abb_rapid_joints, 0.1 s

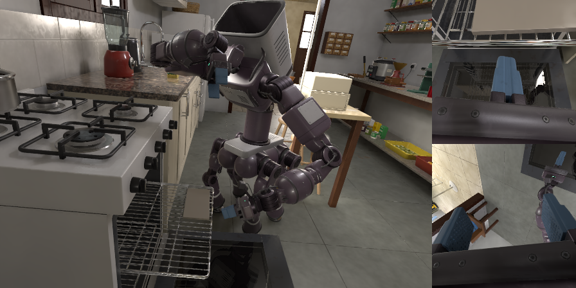R joints 149 25 -69 87 -104 72 129, 686 273 1020, 34 51 -79, -40 -68 -62, 93. L joints 28 52 0 97 -66 27 -92, 668 362 550, 69 -61 -40, -71 -66 -22, 0. Torso joints 17. Camera 1291 876 1168, -66 -64 -38, -72 69 9
T_ROB_R: MoveAbsJ [149.4,24.8,-69.0,86.9,-104.2,72.0,129.0], vmax, fine, tool0;
T_ROB_R: g_MoveTo 92.6;
T_ROB_L: MoveAbsJ [28.3,52.2,0.2,97.4,-65.7,26.8,-92.2], vmax, fine, tool0;
T_ROB_L: g_MoveTo 0.0;
Set_torso [16.9];

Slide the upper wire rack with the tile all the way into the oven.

T_ROB_R: MoveAbsJ [149.4,24.8,-69.1,86.9,-104.2,72.0,129.1], vmax, fine, tool0;
T_ROB_L: MoveAbsJ [30.1,51.6,-2.8,97.7,-66.8,23.0,-88.0], vmax, fine, tool0;
